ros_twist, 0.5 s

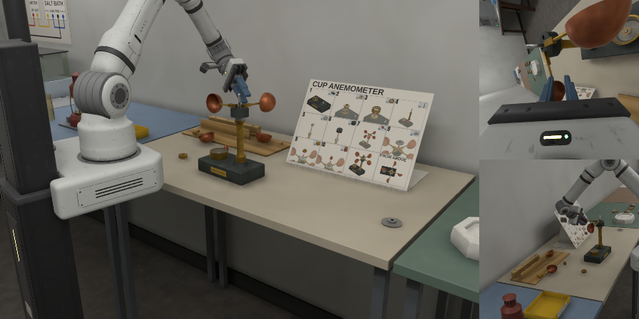R 542 18 240, -15 -80 -58, 2 59 -81, 20. Base. Camera -444 -1187 594, 58 74 -34, 78 -63 -2

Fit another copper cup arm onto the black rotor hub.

twist: {linear: {x: 0.034, y: 0.260, z: -0.103}, angular: {x: 0.63, y: -0.95, z: -0.64}}
gripper: {position: 0.024}
cmd_vel: {linear: {x: 0.000, y: 0.000}, angular: {z: 0.000}}
